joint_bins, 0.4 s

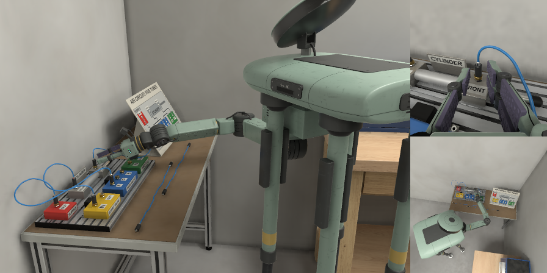R joints 14 84 -91 102 -134 26 41, 704 527 892, 30 89 -34, 95 -32 0, 28. Torso joints 599. Base. Camera -723 735 1462, 86 -40 -33, -43 -90 -2

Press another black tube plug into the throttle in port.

141 139 141 154 143 171 162 59 128 128 128 128
